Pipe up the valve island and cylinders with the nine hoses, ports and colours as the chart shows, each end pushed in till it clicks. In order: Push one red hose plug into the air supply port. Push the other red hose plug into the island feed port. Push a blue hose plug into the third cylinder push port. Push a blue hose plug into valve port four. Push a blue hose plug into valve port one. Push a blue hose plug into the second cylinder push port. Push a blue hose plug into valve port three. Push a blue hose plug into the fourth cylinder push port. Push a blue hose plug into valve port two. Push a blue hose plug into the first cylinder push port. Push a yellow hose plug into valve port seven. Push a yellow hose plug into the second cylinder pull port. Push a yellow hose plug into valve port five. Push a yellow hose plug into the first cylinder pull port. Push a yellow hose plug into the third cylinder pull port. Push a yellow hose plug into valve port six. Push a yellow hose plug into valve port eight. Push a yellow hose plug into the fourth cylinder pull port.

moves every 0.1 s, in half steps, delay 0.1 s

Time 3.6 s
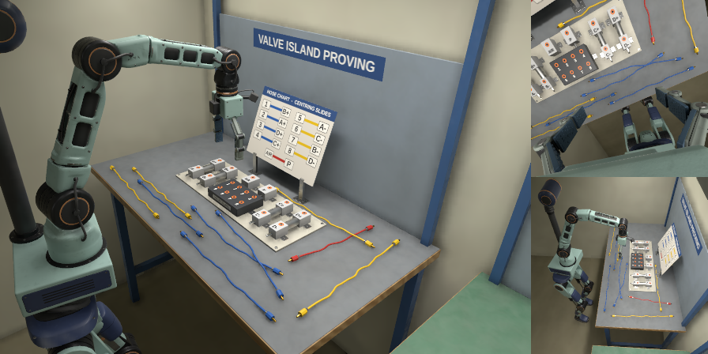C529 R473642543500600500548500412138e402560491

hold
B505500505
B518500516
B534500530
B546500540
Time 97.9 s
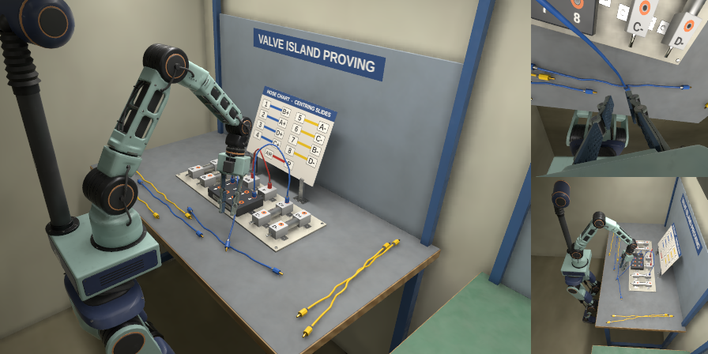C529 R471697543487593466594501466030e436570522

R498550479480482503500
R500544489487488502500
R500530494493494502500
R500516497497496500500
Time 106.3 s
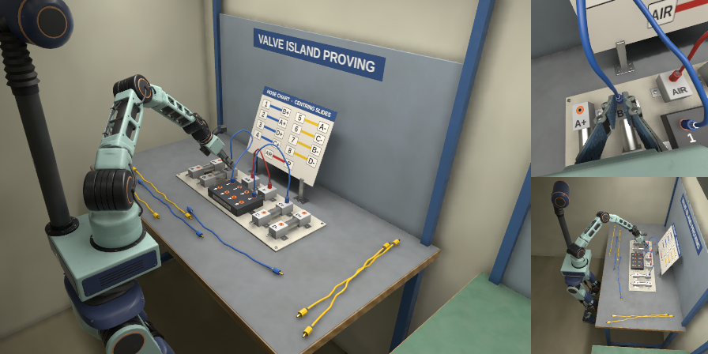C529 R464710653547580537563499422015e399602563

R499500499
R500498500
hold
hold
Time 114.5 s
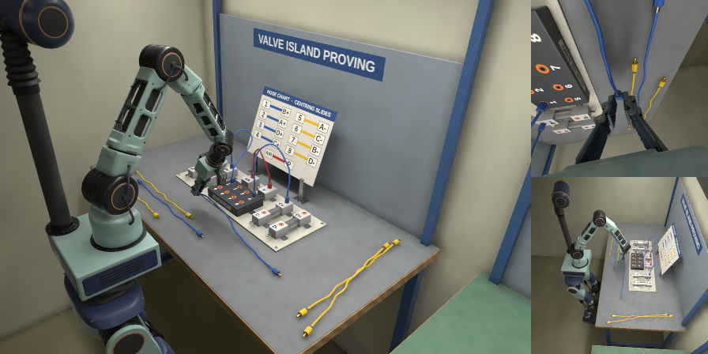C529 R440702585460586533436500423015e432570525

R530484515486476478500
R527484515486474478500
R527486515487474476500
R527490515488476478500
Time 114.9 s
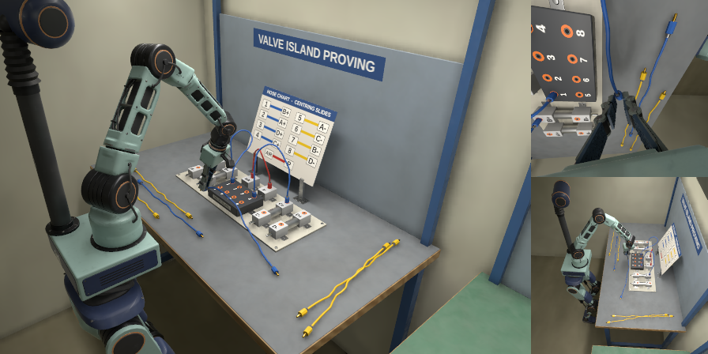C529 R447698588471594516452500412015e425570530

R527490515490478476500
R526492514491476475500
R527490512491476475500
R527492512493476473500
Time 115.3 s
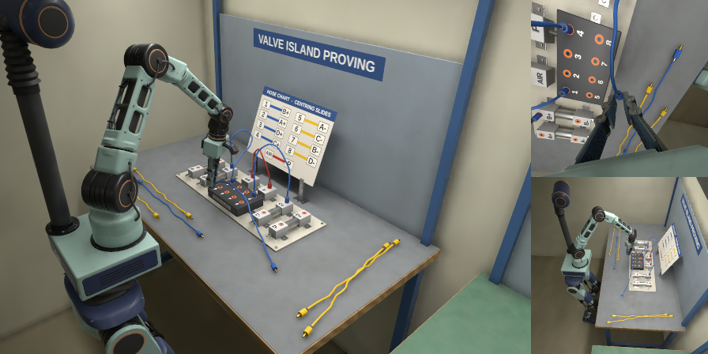C529 R453696591486599505469500405015e419571534

R526494511494476475500
R524494512495476473500
R526494511495474473500
R524496510498476473500
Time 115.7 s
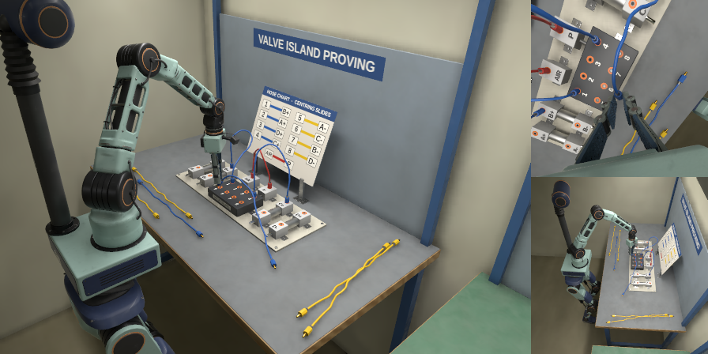C529 R458694594506600499487500401015e414572536

R526496508498476473500
R524496507500476475500
R524496507501476473500
R527496507502476472500
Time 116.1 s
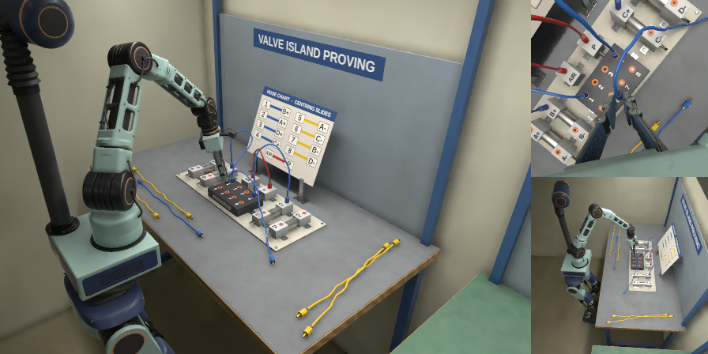C529 R464693596525597502506500400015e408571537

R527498507504476473500
R527500507505476474500
R528500508505476474500
R530500507507476473500
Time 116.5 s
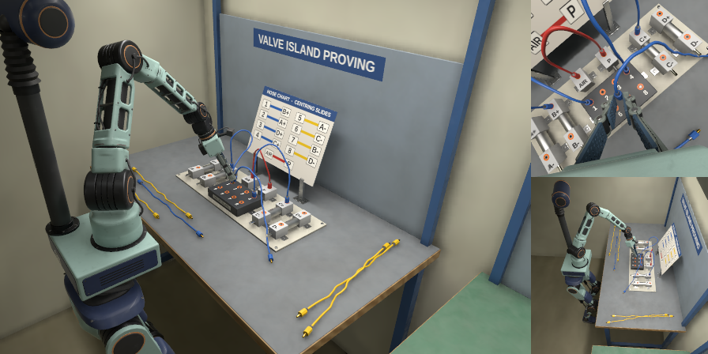C529 R470693598543590511525500403015e401571537

R535506509510476473500
R545514516511476474500
R543526516508480480500
R527538512505488489500
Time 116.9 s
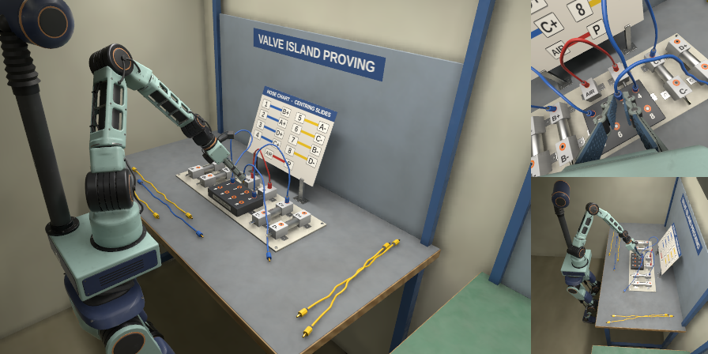C529 R478695600555579526542500409015e393575542

R514538505503494494500
R506528503
R500516500
hold
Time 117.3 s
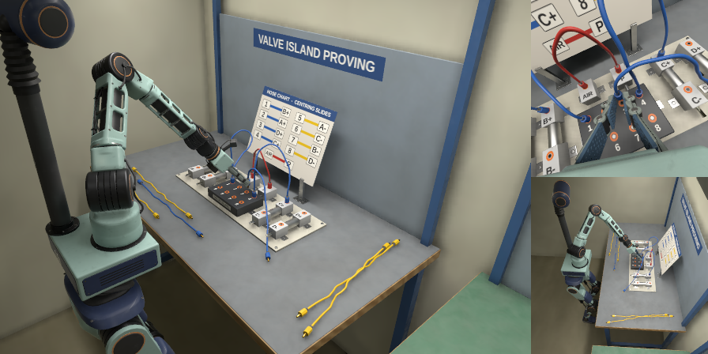C529 R481702602557577530546500411015e390583550

hold
R500502500
hold
hold
hold
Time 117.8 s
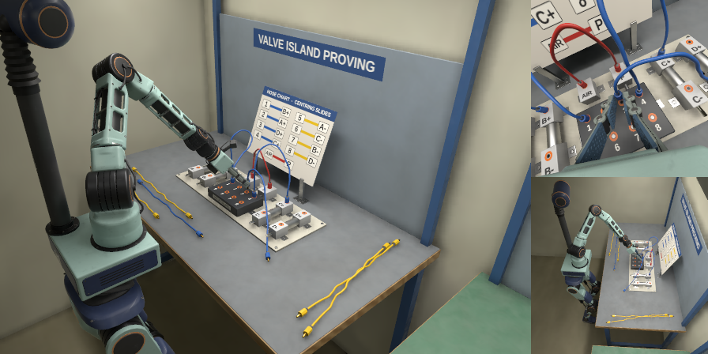C529 R481703602557577530546500411015e390584550

R496510499503500497500
R493518496507500496500
R494516497
R499510499
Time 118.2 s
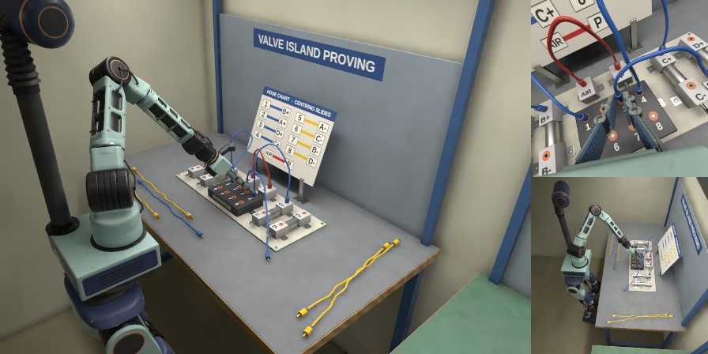C529 R480706601558575532546502411015e386587552

R501508499
R500510500
R500514500
R500518500
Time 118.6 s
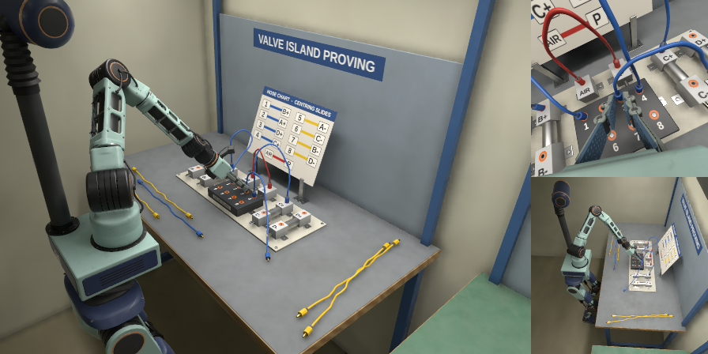C529 R480708601558575532546502411015e385589554

hold
R500510500
hold
hold
R499514499
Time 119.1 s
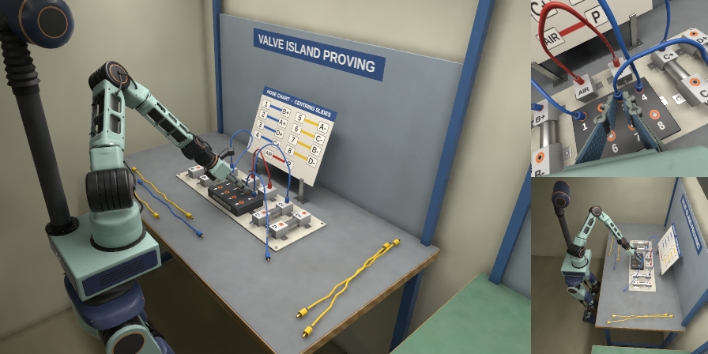C529 R480709601559574532546502411015e385591555

R500522497499500504500
R500528497
R499532499496500504500
R499528499
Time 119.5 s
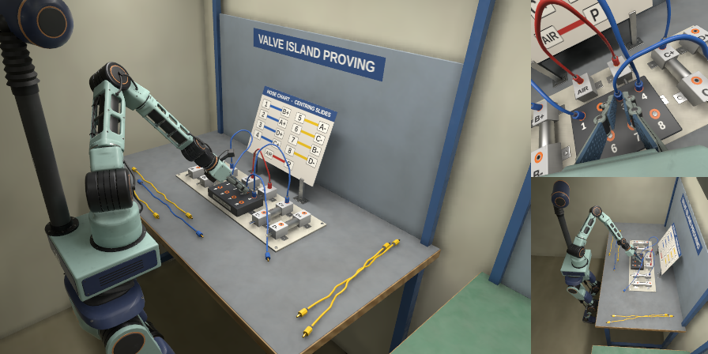C529 R480711601558574533546504411016e385592556

hold
hold
R501512499496500504500
R501500499497500503500
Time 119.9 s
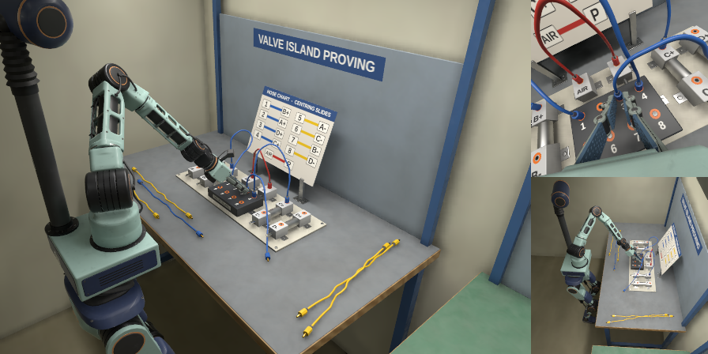C529 R480711601559574533546503411015e384593557

R501496499499500501500
hold
hold
R501496499500500500514
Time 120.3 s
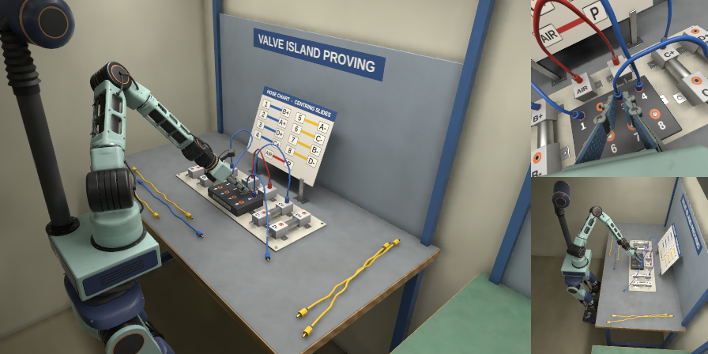C529 R480710601558575532546503411015e385592556

hold
hold
hold
R497498500
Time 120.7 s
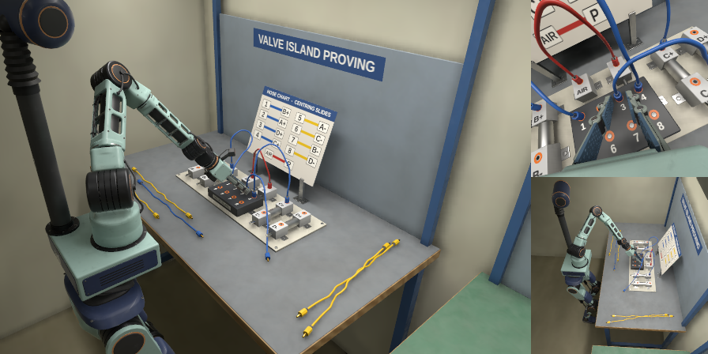C529 R480710601558575532546503411030e386591555

R489486495497498500500
R479474488493494502500
R473458471492486509500
R475452454487480516500
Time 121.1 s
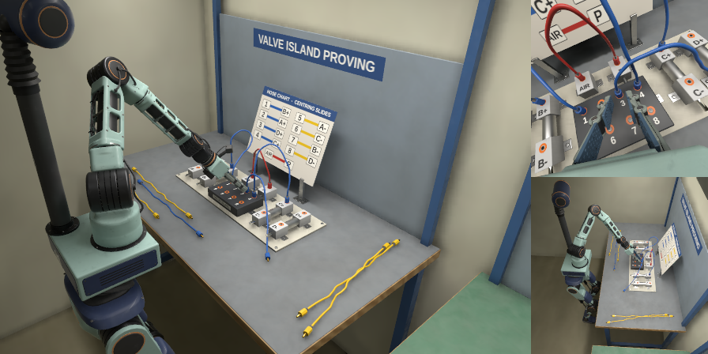C529 R477706599556577532549500413030e385587552

R489464451489480517500
R502480458490482516500
R507488462489482514500
R509490465490482513500
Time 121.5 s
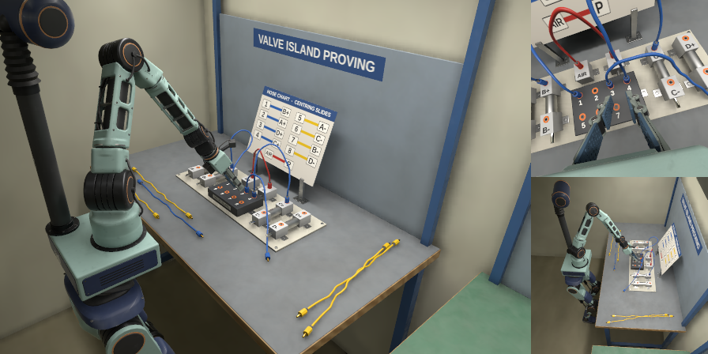C529 R475698589542585533561500421030e403569535

R511492469492484511500
R509494470490486510500
R511494469490486510500e568492438
R512494464489484511500e564496440
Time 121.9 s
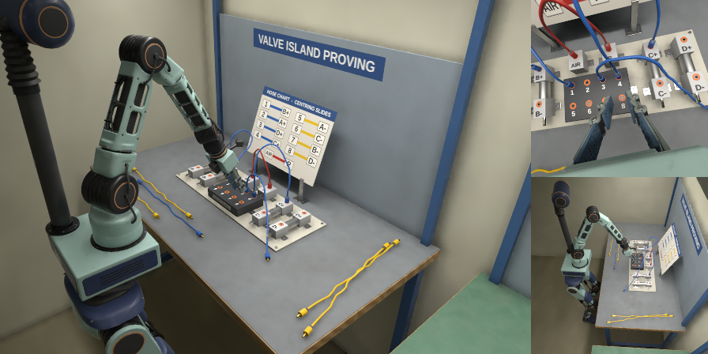C529 R477696582532590530570499429030e422563519

R514496463489482511500e559500443
R516496460487480513500e554504447
R519498452483476514500e553508448
R522496446482474516500e549510455
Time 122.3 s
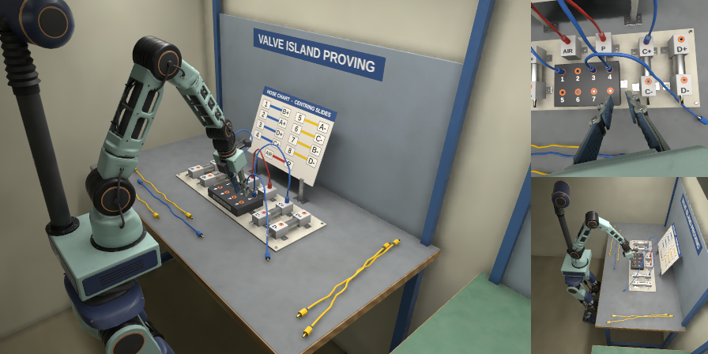C529 R481695573520595525580499440030e433563507

R523496445480472514500e543512464
R525496446479472513500
R525498446478474512500
R525498446477474509500
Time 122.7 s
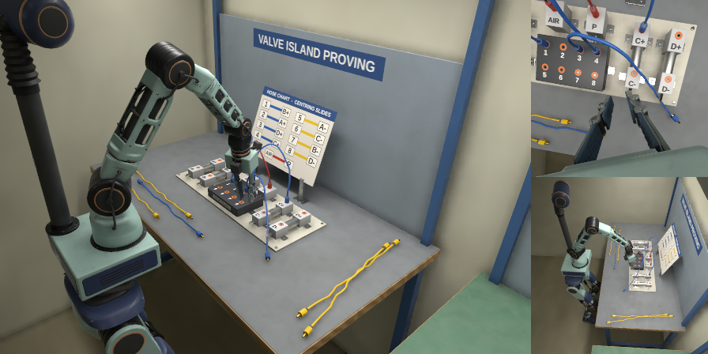C529 R486694561506599513591500458030e443565499

R523500445477474509500
R523500445476474507500
R523502447475474506500
R522502449476474505500
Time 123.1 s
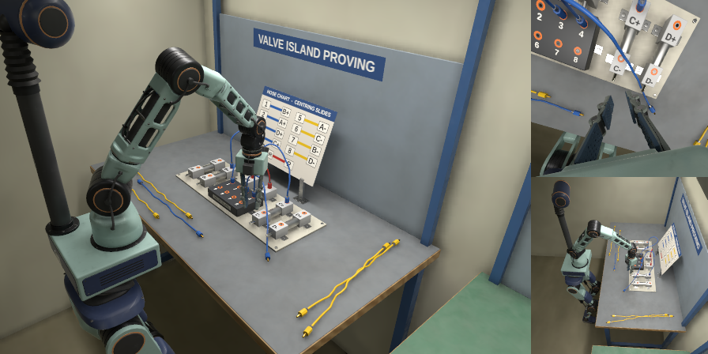C529 R491694549499600496597500477030e448568497

R522504449477472503500
R522504449476474502500
R521506450475474500500
R519510452476474499500
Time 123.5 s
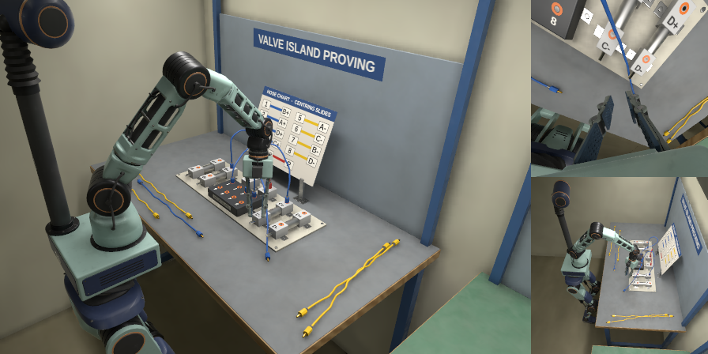C529 R496695537499598478600500497030e452571499

R518514453475474498500
R516522455475472498500
R514536463476472496500
R508546469479476493500
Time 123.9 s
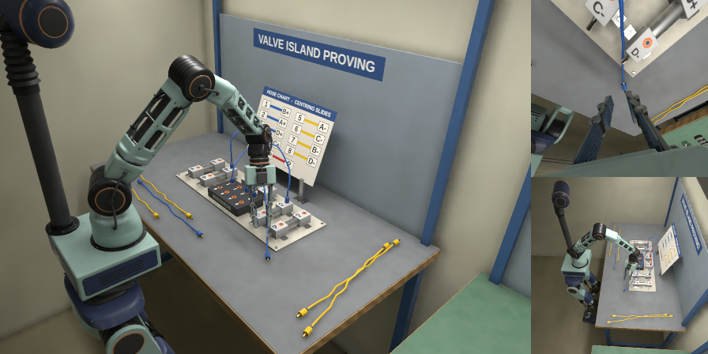C529 R500699527506592461598501518030e454574503

R505550480483480495500
R504542490487486496500
R500528494493492496500e513520515
R500516497497496497500
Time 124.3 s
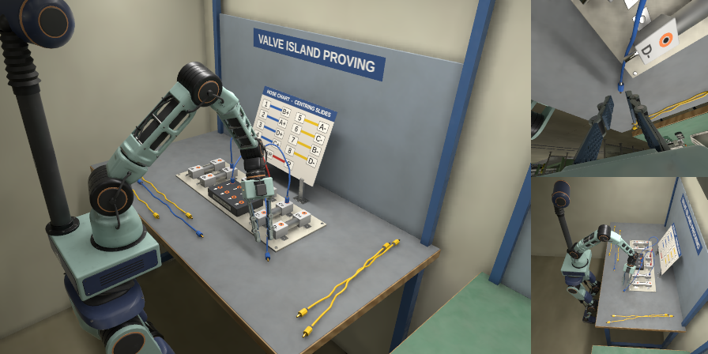C529 R501709523515586452595500531030e458580510

R500506497499498499500
hold
hold
hold
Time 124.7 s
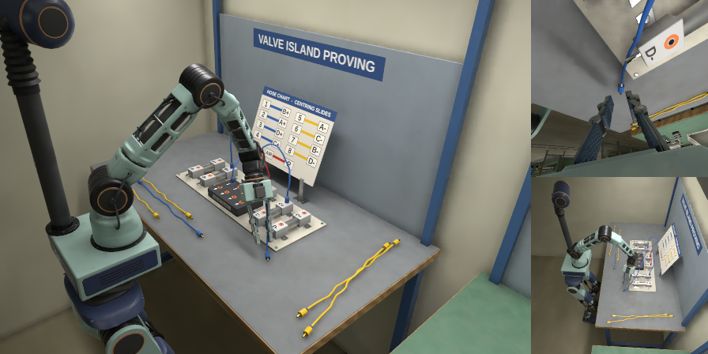C529 R501710523517586451595500532030e459581511

R504508501489508497497
R507516501479518493500
R510522504476522493500
R511522500474522495500
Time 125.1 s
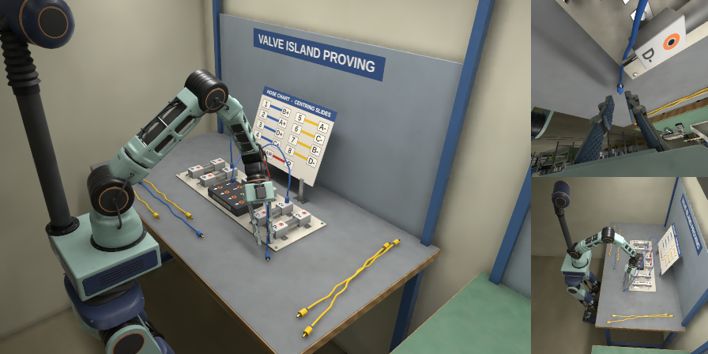C529 R502712523514580441597500523027e461586516

R510524496474520495500
R510528496476518496500
R507528493483512497500
R504526490493506499500
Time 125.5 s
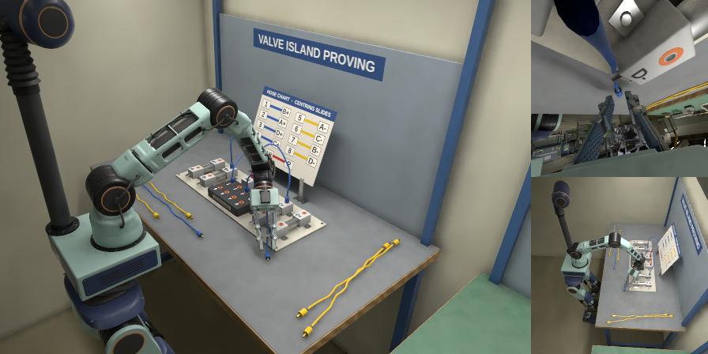C529 R504718522506567426600500508027e467602527

R501518490
R500510494499500499500
hold
hold
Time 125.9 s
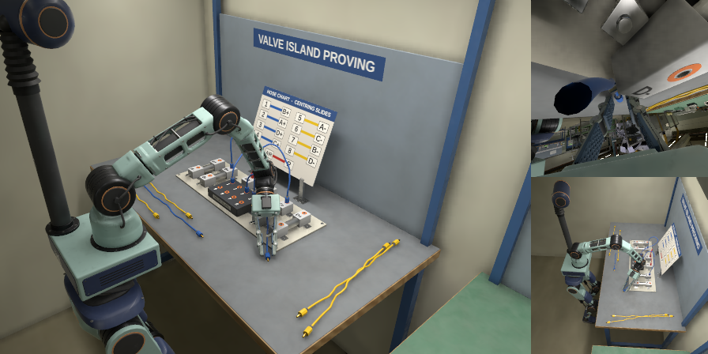C529 R504722520505565424600500506027e468607529

hold
hold
R500500500501500501473
hold
R500500500500500500500
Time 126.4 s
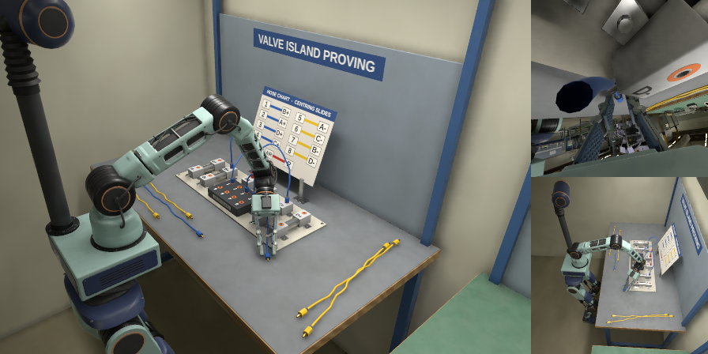C529 R505721520505566425600500507025e468607529

hold
hold
hold
R500488500503502500500
